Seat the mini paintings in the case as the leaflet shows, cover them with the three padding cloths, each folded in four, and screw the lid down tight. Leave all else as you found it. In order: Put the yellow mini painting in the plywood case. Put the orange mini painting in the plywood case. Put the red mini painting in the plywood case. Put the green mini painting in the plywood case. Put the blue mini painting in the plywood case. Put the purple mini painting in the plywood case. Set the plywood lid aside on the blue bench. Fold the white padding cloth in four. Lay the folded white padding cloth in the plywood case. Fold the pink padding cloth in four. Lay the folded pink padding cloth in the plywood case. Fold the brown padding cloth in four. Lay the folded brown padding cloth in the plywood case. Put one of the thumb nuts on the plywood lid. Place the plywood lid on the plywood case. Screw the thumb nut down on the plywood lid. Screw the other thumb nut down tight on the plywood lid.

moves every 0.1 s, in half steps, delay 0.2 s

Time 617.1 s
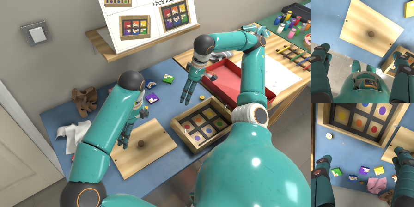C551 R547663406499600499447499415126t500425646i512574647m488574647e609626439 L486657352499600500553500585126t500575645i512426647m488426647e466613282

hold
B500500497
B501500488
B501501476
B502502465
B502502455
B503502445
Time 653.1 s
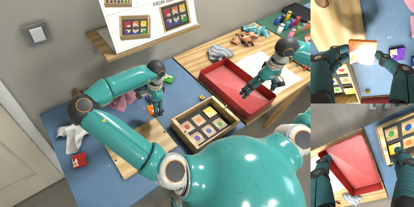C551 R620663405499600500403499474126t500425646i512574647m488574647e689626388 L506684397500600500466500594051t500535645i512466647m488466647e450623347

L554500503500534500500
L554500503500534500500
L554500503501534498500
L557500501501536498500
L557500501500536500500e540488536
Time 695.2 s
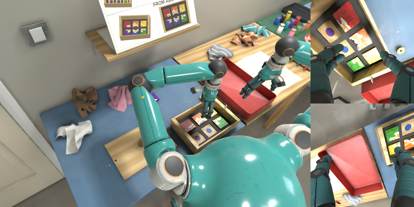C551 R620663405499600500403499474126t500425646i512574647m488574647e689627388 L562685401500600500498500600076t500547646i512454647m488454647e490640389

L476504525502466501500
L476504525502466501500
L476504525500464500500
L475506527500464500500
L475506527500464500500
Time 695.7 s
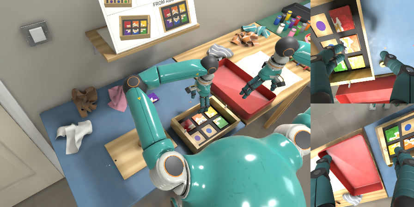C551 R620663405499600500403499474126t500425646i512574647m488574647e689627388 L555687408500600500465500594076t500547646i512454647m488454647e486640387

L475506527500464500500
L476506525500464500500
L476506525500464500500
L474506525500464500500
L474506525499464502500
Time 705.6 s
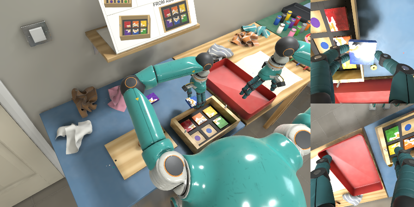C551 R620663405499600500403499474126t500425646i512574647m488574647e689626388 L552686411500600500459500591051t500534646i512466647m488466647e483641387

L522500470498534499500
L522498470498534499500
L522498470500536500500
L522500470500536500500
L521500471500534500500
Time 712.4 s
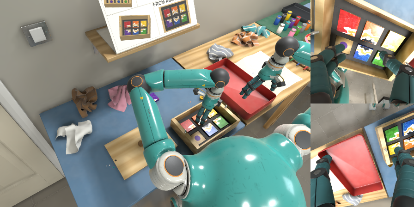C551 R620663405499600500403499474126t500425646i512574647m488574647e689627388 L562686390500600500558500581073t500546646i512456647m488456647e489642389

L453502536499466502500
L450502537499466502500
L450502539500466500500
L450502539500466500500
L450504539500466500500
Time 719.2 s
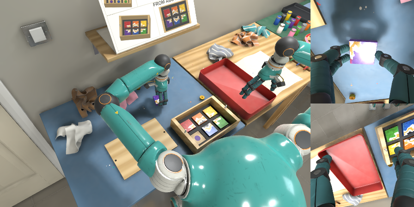C551 R620663405499600500403499474126t500425646i512574647m488574647e689626388 L512700425499600500470500595051t500535645i512467647m488467647e460650373

L525482477501534498500
L525480477498534499500
L525482479498536499500
L525482479498536499500e507486505
L525480479498534499500
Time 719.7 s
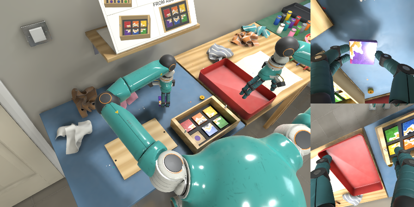C551 R620663405499600500403499474126t500425646i512574647m488574647e689626388 L518696420500600500497500600051t500535645i512467647m488467647e461649373

L524480481499534497500
L522482480499536497500
L520482480498536499500
L520482480499534497500
L522484480499534497500
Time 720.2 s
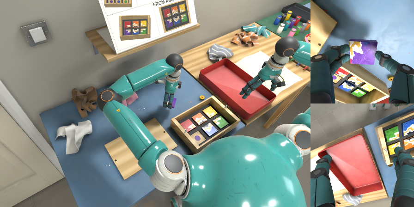C551 R620663405499600500403499474126t500425646i512574647m488574647e689626388 L524690414501600498531501595051t500535645i512467647m488467647e463646374

L520486480499534497500
L520486480499534497500
L518490479499536497500
L518492481499536497500
L518494479499534497500
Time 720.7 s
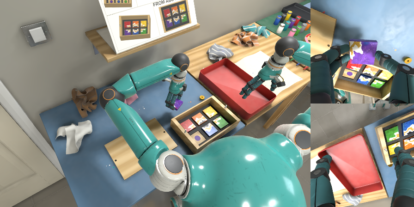C551 R620663405499600500403499474126t500425646i512574647m488574647e689626388 L530686408502600497561501579051t500535645i512467647m488467647e465645376

L519496477499534497500
L519498477499534497500
L519498477499534497500
L520498475499534496500e507498505
L520500475499536496500
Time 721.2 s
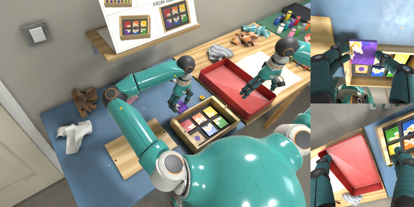C551 R620663405499600500403499474126t500425646i512574647m488574647e689626388 L535685402503600495584500555051t500535645i512467647m488467647e467646378

L520500475499536496500
L520500475497534497500
L520498473497534497500e509490505
Re499496497 L520498473499534496500e504478499
L518498475500534494500e503486499
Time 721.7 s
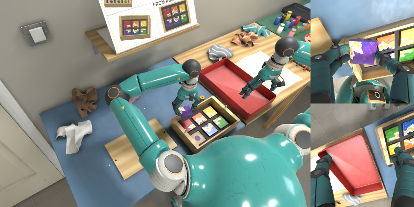C551 R620663405499600500403499475126t500425646i512574647m488574647e689626387 L541685395504600493597498524051t500535645i512467647m488467647e469646380

L518500475498534495500
L520498475499534496500
L520500475500534494500
L517500476500534494500
L517500476499536496500
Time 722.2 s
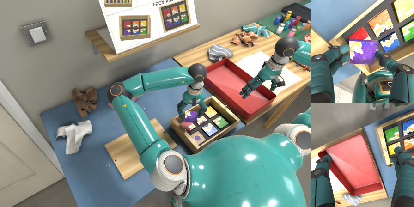C551 R620663405499600500403499474126t500425646i512574647m488574647e689626387 L546685388506599491599493491051t500535645i512467647m488467647e471644381

L517500476499534496500
L514500478500534494500
L514500479500534494500
L513500481500534494500
L513498481500534494500
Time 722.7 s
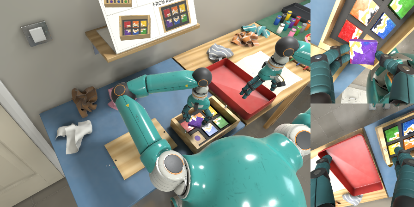C551 R620663405499600500403499474126t500425646i512574647m488574647e689626387 L551685382508599489590488458051t500535645i512467647m488467647e475647383

L512500483500534494500
L510512484502534494500
L509524488501532496500
L506538489501526496500e503524503
L503548491501522496500
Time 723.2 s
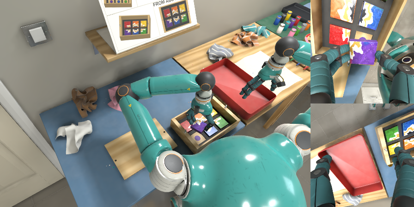C551 R620663405499600500403499474126t500425646i512574647m488574647e689626387 L554686377509599487571485431051t500535645i512467647m488467647e478651385

L503546492501520496500
L502536494501516496500
L501520498
hold
hold
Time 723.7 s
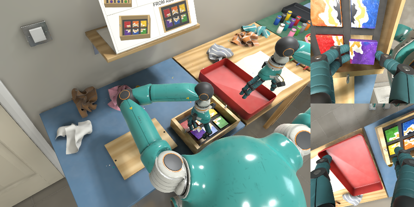C551 R620663405499600500403499474126t500425646i512574647m488574647e689626387 L555697375509599486556484419051t500535645i512467647m488467647e478659386

L500500500
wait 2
L500502500
L500506500
L501510498502502501500
L501510498
L501510498
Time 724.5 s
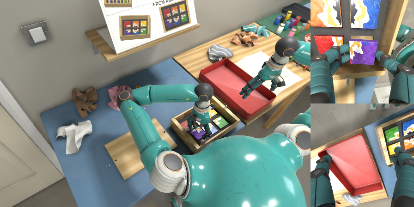C551 R620663405499600500403499474126t500425646i512574647m488574647e689626387 L555698375509599487556484419051t500535645i512467647m488467647e478660386

L501512498
L501512498
L500510500
L500510500
L500512500
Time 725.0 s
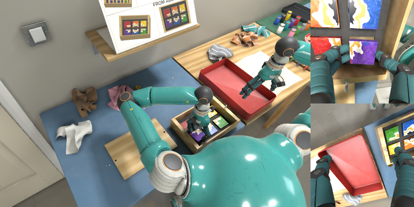C551 R620663405499600500403499474126t500425646i512574647m488574647e689626387 L556702374509599487556485419051t500535645i512467647m488467647e478662386

L500510500
L500508500
L500500500
hold
hold
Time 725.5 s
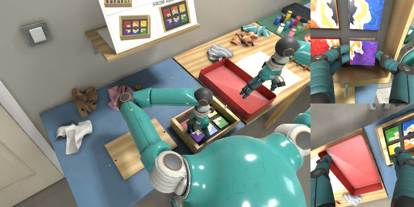C551 R620663405499600500403499474126t500425646i512574647m488574647e689626387 L556703375509599488556485418051t500536645i512467647m488467646e478663386

L500500500
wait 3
L502500501
hold
hold
L502502501
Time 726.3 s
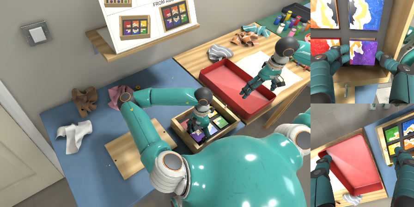C551 R620663405499600500403499474126t500425646i512574647m488574647e689626387 L556703375509599487556485419051t500536645i512467647m488467647e478663386

hold
L500504500
L500500500
hold
hold
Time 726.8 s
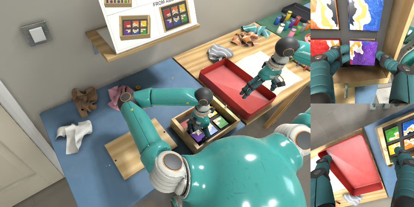C551 R620663405499600500403499474126t500425646i512574647m488574647e689626387 L556703375509599488556485419051t500536645i512467647m488467647e478663386

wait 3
Lt500494500i500505499m500504499
Lt500499500i500501500m500501500
Lt500501500i500499500m500499500
Lt500502500i500497500m500497500
hold
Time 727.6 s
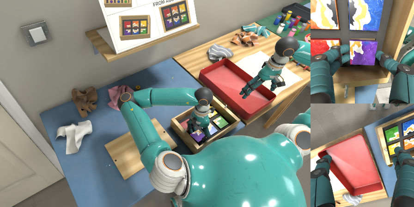C551 R620663405499600500403499474126t500425646i512574647m488574647e689626387 L556703375509599487556485419052t500537646i512467647m488467647e478663386

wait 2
Lt500499499i500497500m500497500
hold
Li500496500
Lm500496500
hold
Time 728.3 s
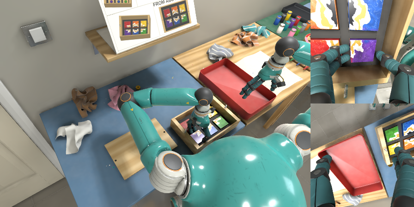C551 R620663405499600500403499474126t500425646i512574647m488574647e689626387 L556703375509599487556485418055t500537645i512465646m488465646e478663386

hold
L499494502502498501500i500496501m500496501
L497486501503498503500
L496484505506500506500m500498500
L493486512512502509500t500500501i500500499
L491492518514500509500m500501500e508470503
L489496519514500509500i500501500m500501500e500466500
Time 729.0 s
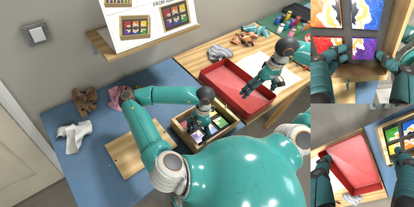C551 R620663405499600500403499474126t500425646i512574647m488574647e689626387 L555700376506599492557490418059t500537645i512461647m488462647e479660387

L489498519510500508500i500501500e501470498
L489500517509500505500t500501500e495474496
L493500514507500505500
L494500511505500504500
L498500506504500501500
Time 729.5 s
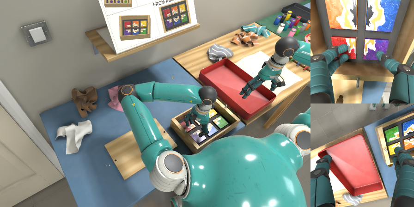C551 R620663405499600500403499474126t500425646i512574647m488574647e689626387 L552700381498600502557503418058t500538645i512463647m488462647e480652387

hold
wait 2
L500502500
L500504500
L500506500
L500508500
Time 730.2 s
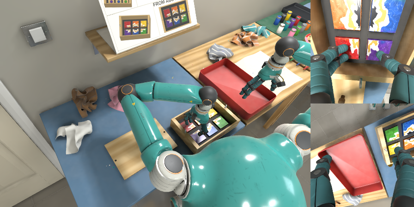C551 R620663405499600500403499474126t500425646i512574647m488574647e689626387 L552700382497600504557505418058t500538645i512463647m488462647e480651387

L502508501
L502506501
L502508501
L502508501
L500508500
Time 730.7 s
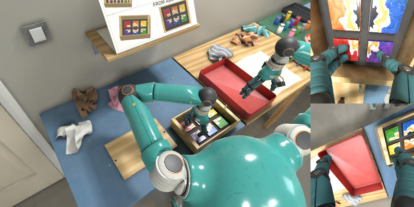C551 R620663405499600500403499474126t500425646i512574647m488574647e689626387 L552702382497600504557505418058t500538645i512463647m488462647e480653387

L500500500
hold
hold
hold
hold
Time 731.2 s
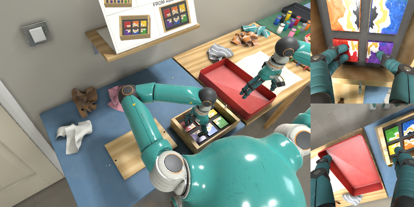C551 R620663405499600500403499474126t500425646i512574647m488574647e689626387 L552702382498600504557505418059t500538645i512463647m488462647e480653387

hold
L498500499
L496502499t500499500
L496502499
L497502497
hold
L498502499
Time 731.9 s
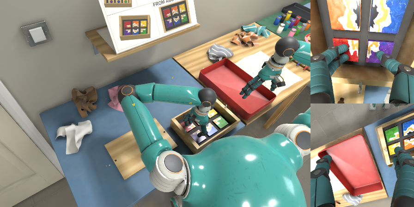C551 R620663405499600500403499474126t500425646i512574647m488574647e689626387 L552702382498600504557505418058t500538645i512463647m488462647e479653387

L496502499
Lt500500501
L497504497
hold
Lt500501500
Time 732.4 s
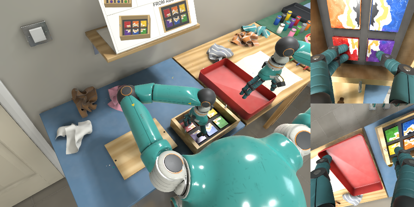C551 R620663405499600500403499474126t500425646i512574647m488574647e689626387 L551702382498600504557505418058t500537645i512463647m488462647e479653386

L498504499501502503500
Lt500502500
hold
hold
L500482500500500500500
L498460499498500499500
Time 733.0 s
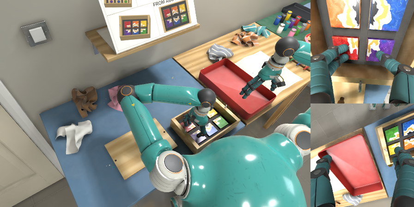C551 R620663405499600500403499474126t500425646i512574647m488574647e689626387 L551702381497600504557505418058t500538645i512463647m488462647e479653386

L493440502496502499500
L483432500496502499500
L465436498497500497500t500499500e459446466
L446448495497500497500e441446451
L429470489e431478445
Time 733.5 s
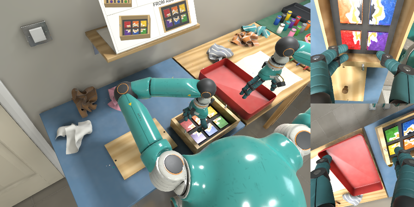C551 R621663405499600500403499474126t500425646i512574647m488574647e689626387 L548689381499600501556502417059t500539646i512463647m488462647e477647385

L421492482e426498439
L418502479
L417504476
L418506474
L420508473
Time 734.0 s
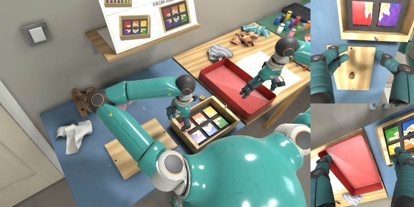C551 R620663405499600500403499474126t500425646i512574647m488574647e689626387 L528683377500600501556500417058t500538646i512463647m488462647e457641368

L421508471
L421508471e450492384
L425516473e463492385
L433522474e474504397
L452522480e481520429
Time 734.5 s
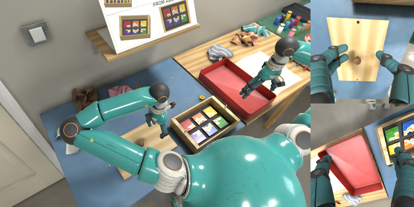C551 R620663405499600500403499474126t500425646i512574647m488574647e689626387 L505686369500600501556500417058t500538646i512463647m488462647e440642340

L468518488e488528462
L474516490e491524467
L472518488e496508458
L473518486e503472439
L478514490e510454444
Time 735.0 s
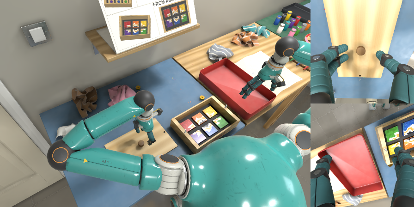C551 R620663405499600500403499474126t500425646i512574647m488574647e689626387 L494691364500600500556500417058t500538646i512463647m488462647e435646321

hold
hold
hold
hold
hold
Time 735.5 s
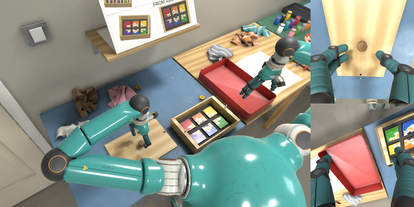C551 R620663405499600500403499474126t500425646i512574647m488574647e689626387 L490693363499600500556501417058t500538646i512463647m488462647e437640311

B500501501
B499504504
B497509508
B495515512
B494519515
B493523519
B492527522
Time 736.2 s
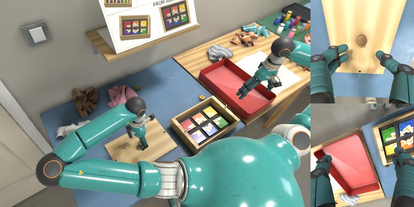C551 R615663404499600500404499472126t500425646i512574647m488574647e683626387 L486693359499600500558501418058t500538646i512463647m488462647e433640306

B491530525
B490532527
B489534528
B488535529
B488536530
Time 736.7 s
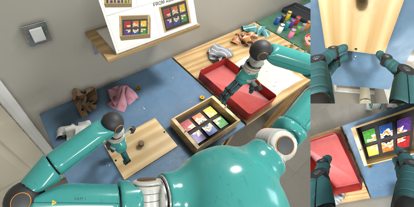C551 R593663398499600500407499464126t500425646i512574647m488574647e662626388 L468693342499600500565501424058t500538646i512463647m488462647e420640285

B488536530
B489535530
B489533529
B490531526
B491529524
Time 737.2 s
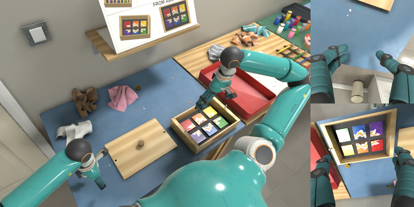C551 R564663387499600500412499453126t500425646i512574647m488574647e635626385 L447693317499600500573501432058t500538646i512463647m488462647e406640255

B492526522
B493522519
B495518515
L502500501 B496513511
B497509507
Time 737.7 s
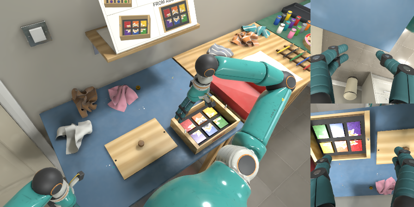C551 R543663377499600500416499446126t500425646i512574647m488574647e614626381 L433694296500600500579500439058t500538646i512463647m488462647e398640230

hold
hold
hold
hold
hold
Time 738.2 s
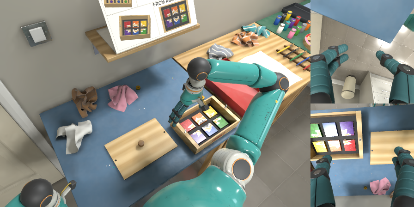C551 R538663374499600500417499444126t500425646i512574647m488574647e609626379 L430694290499600500580501440058t500538646i512463647m488462647e396640224

R481504495t500502500i500498500m500498500
R460512492t500511500i500489500m500489500
R445518488t500512500i500488500m500488500e448490526
R435522485t500510499i500489499m500489499
R430528483500500500500t500507499i500490499m500490499
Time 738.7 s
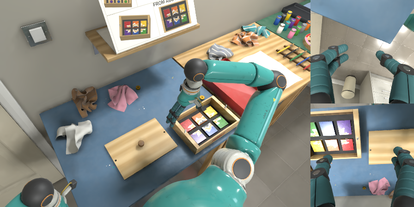C551 R534664373499600500417499444124t500429646i512570647m488570647e605624381 L430694290499600500580501440058t500538646i512463647m488462647e396640224

R428532482t500506500i500489500m500489500
R428538480t500506500i500488500m500488500
R430542481t500506500i500487500m500487500
R432544482t500508500i500488500m500488500e429496513
R437548481t500508500i500488500m500488500
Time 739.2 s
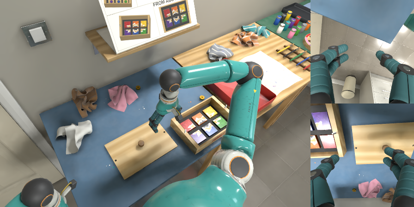C551 R515672369500600500417500444092t500442646i512551647m488551647e585622389 L430694290499600500580501440058t500538646i512463647m488462647e396640224

R443548481t500509500i500489500m500489500
R450550484t500509500i500495500m500495500
R460546488t500509500i500496500m500496500
R468542488t500509500
R474536490t500502500i500497500m500497500
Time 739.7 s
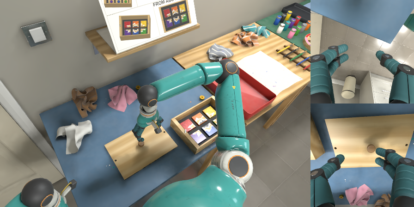C551 R498685364500600500417500444064t500455646i512535647m488535647e566623392 L430694290499600500580501440058t500538646i512463647m488462647e396640224

R479528493t500509499i500491499m500491499
R489514496t500502500i500499500m500499500
Rt500510499i500494499m500494499
Rt500501500i500504500m500504500
hold
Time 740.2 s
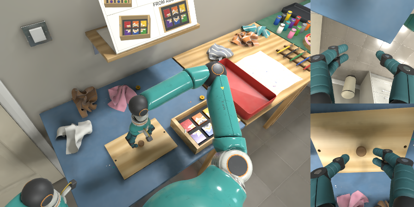C551 R492693362500600500417500444047t500465645i512529646m488529646e558627393 L430694290499600500580501440058t500538646i512463647m488462647e396640224

hold
R499510502
R501520503e500500500
R501526503e499504502
R501526503
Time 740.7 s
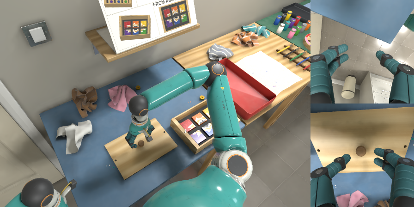C551 R492694362500600500417500444049t500466645i512533646m488533646e558627393 L430694290499600500580501440058t500538646i512463647m488462647e396640224

R501526503
R501524503
R501520503
R501516503
hold
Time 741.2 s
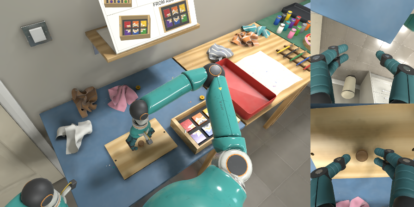C551 R492701363500600500417500444050t500466645i512533646m488533646e557630394 L430694290499600500580501440058t500538646i512463647m488462647e396640224

R500502500
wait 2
Rt500504500i500496500m500496500
hold
Rt500504500i500496500m500496500
Rt500504500i500496500m500496500
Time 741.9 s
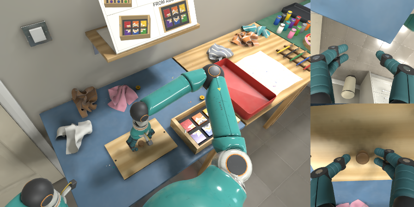C551 R492703363500600500417500444049t500467645i512532646m488532646e557631394 L430694290499600500580501440058t500538646i512463647m488462647e396640224

Rt500504500i500496500m500496500
Rt500504500i500496500m500496500
Rt500504500i500496500m500496500
Rt500504500i500496500m500496500
Rt500504500i500496500m500496500
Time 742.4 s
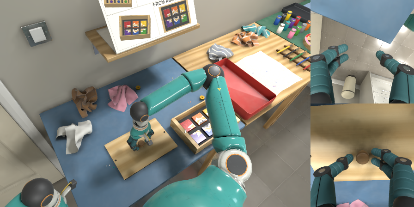C551 R492703363500600500417500444036t500473645i512526646m488526646e557631394 L430694290499600500580501440058t500538646i512463647m488462647e396640224

Rt500504500i500496500m500496500
Rt500504500i500496500m500496500
Rt500504500i500496500m500496500
Rt500499500i500496500m500496500
Ri500496500m500496500
